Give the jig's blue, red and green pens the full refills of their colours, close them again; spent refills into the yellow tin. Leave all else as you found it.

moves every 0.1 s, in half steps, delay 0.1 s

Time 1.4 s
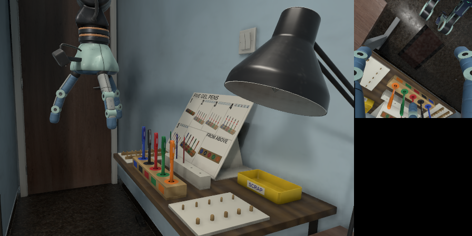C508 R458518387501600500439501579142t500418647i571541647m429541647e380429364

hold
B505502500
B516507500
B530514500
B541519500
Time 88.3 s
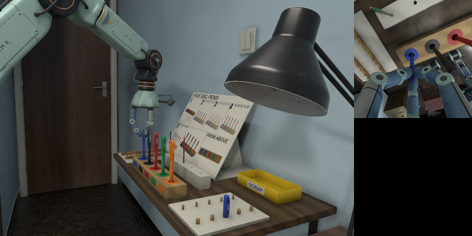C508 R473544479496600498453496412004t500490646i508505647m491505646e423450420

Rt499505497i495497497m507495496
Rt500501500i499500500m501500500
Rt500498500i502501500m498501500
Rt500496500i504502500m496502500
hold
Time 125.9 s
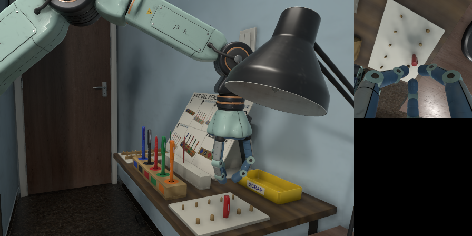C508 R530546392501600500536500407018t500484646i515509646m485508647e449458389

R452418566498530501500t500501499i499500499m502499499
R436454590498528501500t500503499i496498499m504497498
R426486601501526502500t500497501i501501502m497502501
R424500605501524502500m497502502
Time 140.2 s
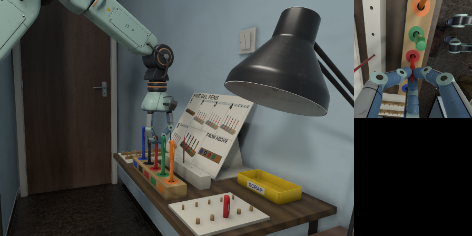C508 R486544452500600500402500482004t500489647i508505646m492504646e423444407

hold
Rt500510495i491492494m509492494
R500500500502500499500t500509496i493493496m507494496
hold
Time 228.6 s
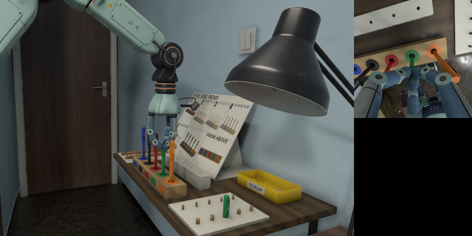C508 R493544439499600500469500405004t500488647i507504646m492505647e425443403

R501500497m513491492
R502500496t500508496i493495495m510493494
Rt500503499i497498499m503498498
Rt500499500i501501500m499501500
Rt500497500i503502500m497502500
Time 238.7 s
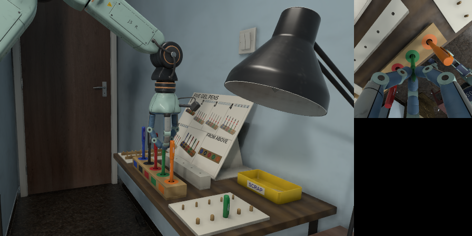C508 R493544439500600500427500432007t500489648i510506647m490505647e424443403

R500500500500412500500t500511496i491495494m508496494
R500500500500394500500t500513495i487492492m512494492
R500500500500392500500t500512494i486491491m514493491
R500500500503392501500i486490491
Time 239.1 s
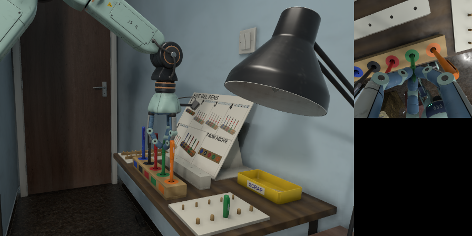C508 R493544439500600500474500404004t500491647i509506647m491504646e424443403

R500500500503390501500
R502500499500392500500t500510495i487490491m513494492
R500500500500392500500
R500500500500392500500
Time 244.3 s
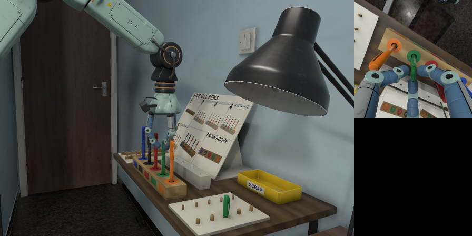C508 R493544439501600500474500597017t500484647i514509647m486508646e424443403

R500500500498608501500
R500500500500608500500
R500500500500608500500
R500500500500606500500
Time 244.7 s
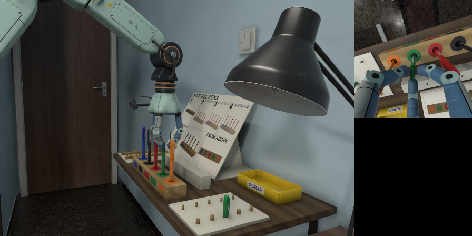C508 R493544439500600500545500589017t500484647i514509647m486508646e424443403

R500500500498608501500
R500500500498608501500
R500500500500610500500
R500500500500608500500
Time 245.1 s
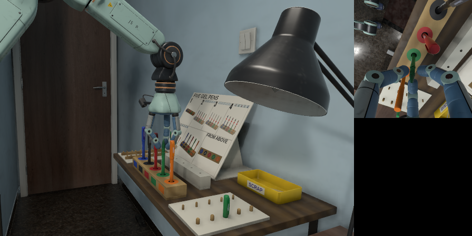C508 R493544439500600499596501529017t500484647i514509647m486508646e425443403

R500500500500608500500
R500500500500608500500
R500500500498606501500
R500500500498608501500
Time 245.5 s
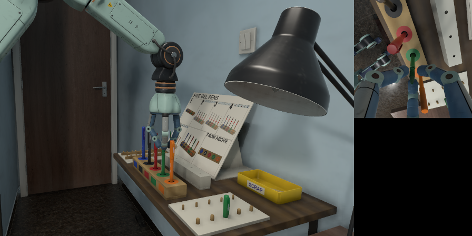C508 R493544439500600500586500449017t500484647i514509647m486508646e424443403

R500500500499608498500
R500498500499606498500
R500500500500606500500
R500500500500608500500
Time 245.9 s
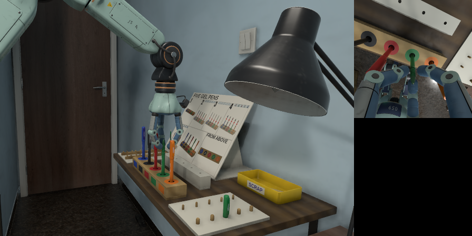C508 R493544439500600500511500401017t500484647i514509647m486508646e424443403

R500500500498608501500
R500500500498608501500
R500500500500582500500t500505500i496497500m503498501
R500500500500540500500
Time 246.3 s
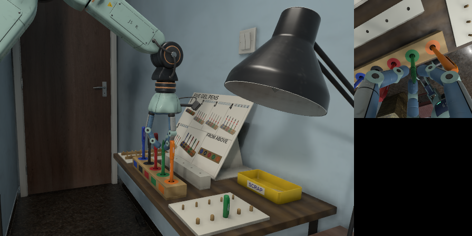C508 R493544439500600500436500423016t500484647i514508647m486508646e424443403

Rt500505500i495497500m504498500
Rt500505500i495497500m505497500
Rt500505500i495497500m505497500
Rt500502500i498499499m502499499
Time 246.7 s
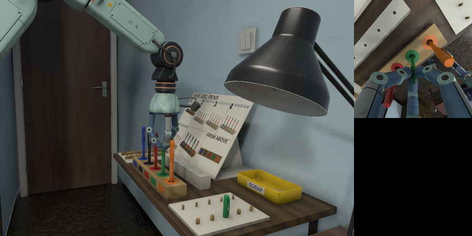C508 R493544439500600500429500429006t500490647i510505648m489506648e424443403

Rt500504497i493496495m507496495
Rt500508495i488493492m512494492
Rt500511493i485492490m515492490
Rt500510494i486493491
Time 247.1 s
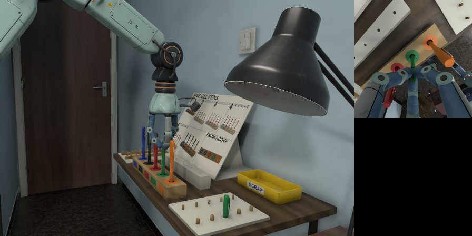C508 R493544439500600500429500429004t500491646i509504647m490505647e424443403

R500498500500476500500
R500498500500432500500i486494492m514492492
R500498500500402500500
R499498498502394499500
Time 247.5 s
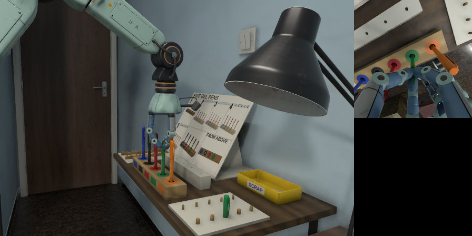C508 R493544439500600500457500410003t500491646i508504646m490505647e425443403

R499498498502394499500
R499498498500392500500
R500498500500390500500
R500498500503394501500
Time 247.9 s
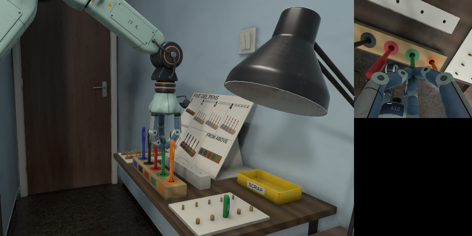C508 R493544439500600500537500407003t500491646i508504646m489505647e424443403

R500498500503394501500m515492491
R502498499500392500500
R500498500500392500500
R500498500500392500500
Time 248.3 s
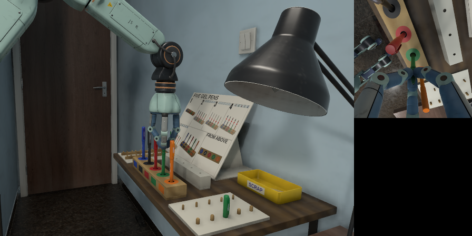C508 R493544439500600500593500464003t500491646i508504646m489505647e424443403

R500498500502392499500
R500498500502392499500
R500500500500394500500
R500500500500394500500
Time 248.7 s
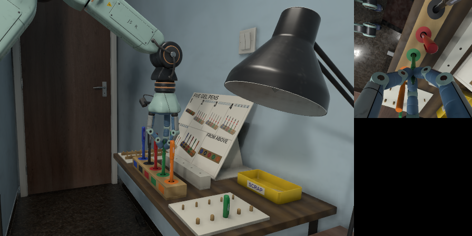C508 R493544439500600500585500552003t500491646i508504646m489505647e424443403

R500498500500392500500
R500498500500394500500
R500500500500390500500
R500500500500392500500i487495493m516492490
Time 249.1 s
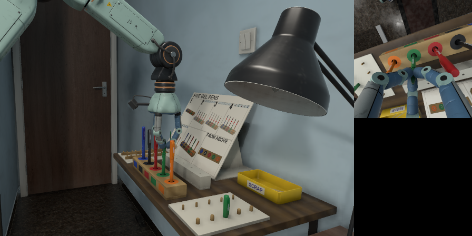C508 R493544439500600500529500596003t500491646i508504646m489505647e424443403

R500498500500394500500
R500498500500394500500
R500500500500394500500
R500500500500392500500
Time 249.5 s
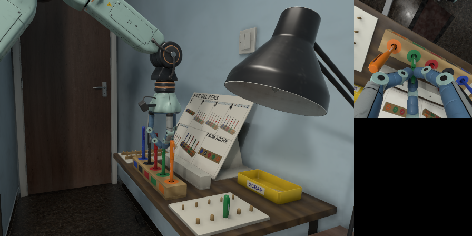C508 R493543439500600500450500586003t500491646i508505646m490505647e424443403

R500498500500392500500
R500498500503392501500
R500500500503394501500
R499500498500394500500
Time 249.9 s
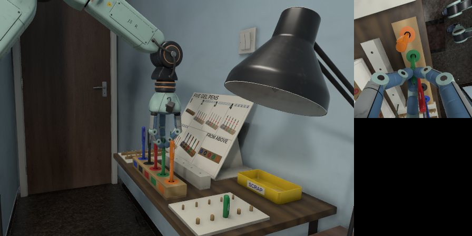C508 R493543439500600501401500511003t500492646i508505646m490505647e424443403

R500500500499418498500
R500500500500460500500
R500500500500490500500
hold
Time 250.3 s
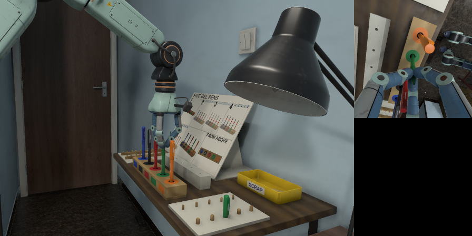C508 R493543439500600500404500474003t500492646i508505646m490505647e424443403

hold
R500486500
R500470500
R501446497500502500500
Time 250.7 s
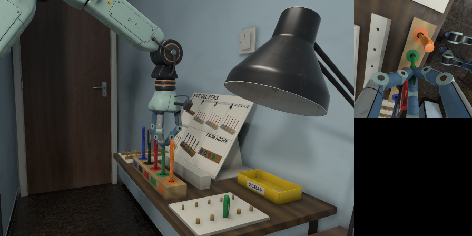C508 R493541439500600500404500474003t500492646i508505646m490505647e424443403

R507432493500504500500
R528446473500506500500t499509496
R551470449501510502500
R571490429501518502500
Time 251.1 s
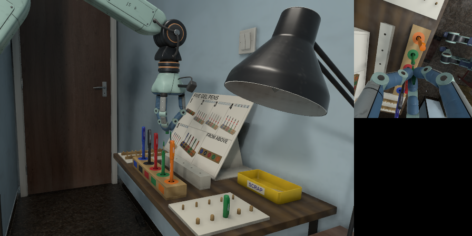C508 R498529433500600501402500479003t500492646i508505646m490505647e423441400

R581500418500522500500
R583510414499522498500
R581522418499522498500
R568554431499518498500
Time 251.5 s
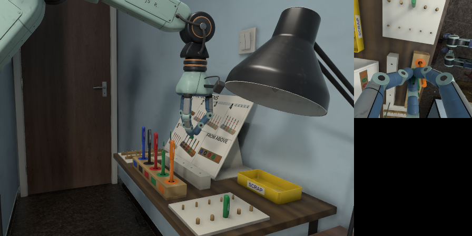C508 R514530416500600501400500493003t500492646i508505646m490505647e431445397

R549586450499512498500
R526608474499506498500
R508610490
R499588498499502498500
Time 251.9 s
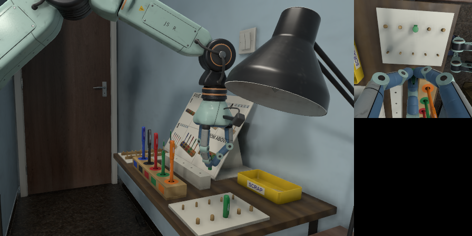C508 R523552407500600501400500501003t500492646i508505646m490505647e445456395

R498560501500504500500
R498532501500504500500
R498510501
R498500501499500498500
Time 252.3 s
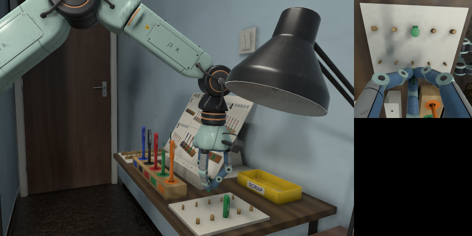C508 R523560407500600501400500504003t500492646i508505646m490505647e448458396

hold
hold
hold
R502504499
R502510499
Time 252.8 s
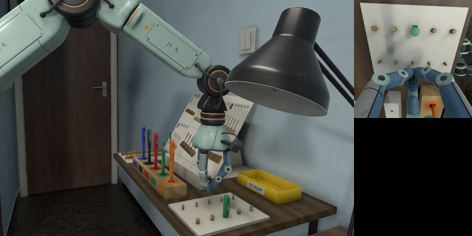C508 R523560407500600500400500503003t500492646i508505646m490505647e447458396

R502512499
R502510499
R502510499t499509495i487496493
R502512499
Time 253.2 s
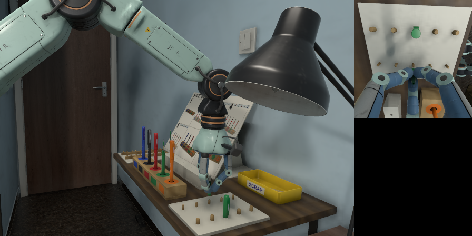C508 R524563407500600500400500503003t500492646i508505646m490505647e448459396

R500512500
R500510500
R500510500
R500512500
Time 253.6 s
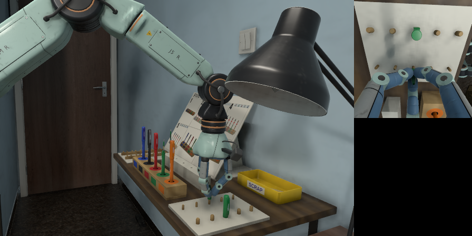C508 R524565407500600500400500503003t500492646i508505646m490505647e449460396

R500512500
R500510500
R500508500
R500506500t499506497i490497496m513494493
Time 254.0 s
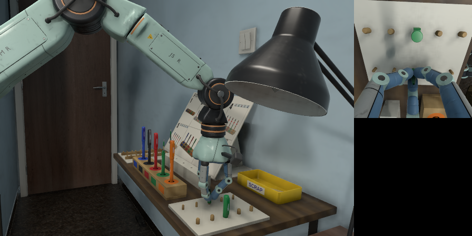C508 R524568407500600500400500503003t500492646i508505646m490505647e450461396

Rt500502499i497499499m504498498
Rt500499500i501500500m499500500
Rt500497500i502501499m497501500
Rt500495500i504502500m496502500
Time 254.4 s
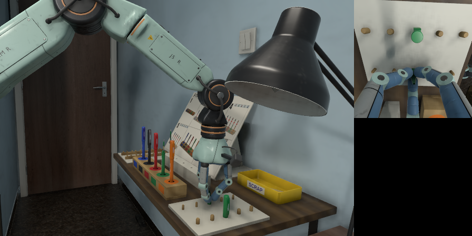C508 R524568407500600500400500503007t500490646i510506647m488506647e450461396

Ri503502500
Rt500497500i503502500m499501500
Rt500498500
hold
Rt500499500
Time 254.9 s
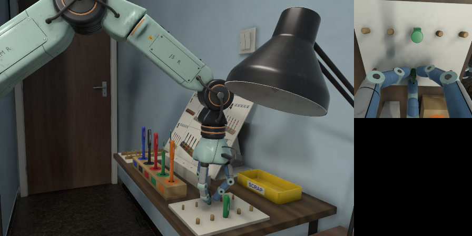C508 R524568407500600500400500503015t500485646i513508646m486508647e450461396

hold
Rt500499500
hold
R500496500
R500472500
R500440500500502500500
R500412500500512500500
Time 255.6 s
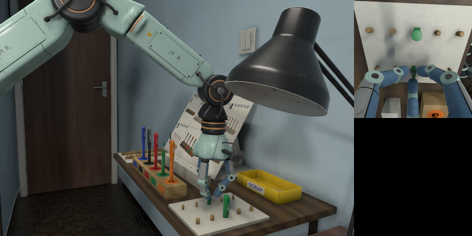C508 R524564407500600500400500504016t500484646i513508646m486508647e449460396

R499396503500522500500
R492392510501526502500
R479400523499528503500
R458420546498532501500
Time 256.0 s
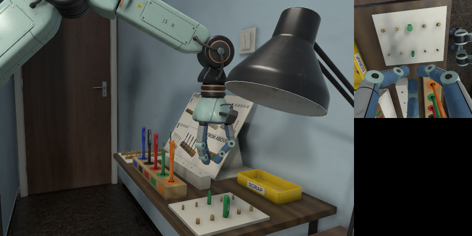C508 R522541408501600501402500520016t500484646i513508646m486508647e442453395

R437448566500532500500
R425476576501528502500
R421496578499526503500
R423506577499524503500
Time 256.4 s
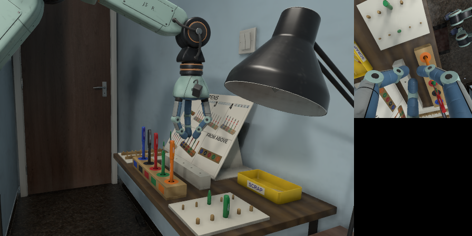C508 R508532423501600500409501542016t500484646i513508646m486508647e430445398

R428506574501522502500
R444504557500518500500
R462502538500512500500
R481502519
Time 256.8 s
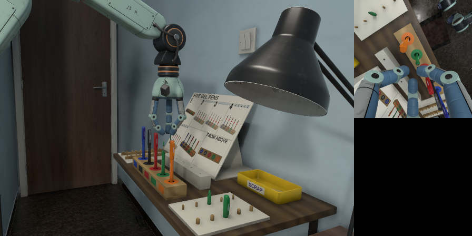C508 R493533438501600499417501556016t500484646i513508646m486508647e421441401

R494500506
R498500501501500502500
R500500500
R502504499
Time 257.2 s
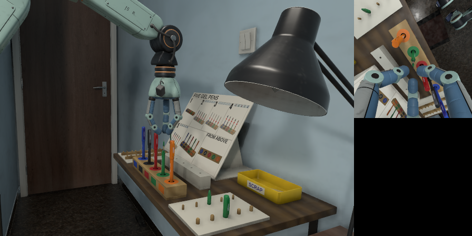C508 R493533439500600500418500557016t500484646i513508646m486508647e421441401

R501528502
R498552504
R497558502
R500548500
